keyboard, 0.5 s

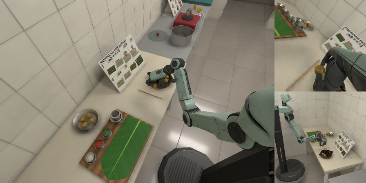R 95 861 691, -4 100 2, -99 -5 14, 17, tips 22 31 129, 23 81 130, 8 53 81, -13 50 72. Base. Camera 950, -3 80 60, 100 4 0

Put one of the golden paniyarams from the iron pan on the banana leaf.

> a62 s102 i1 q2 j5 x15 thumb 0 1 0 middle 0 0 -3 ring 0 1 -3
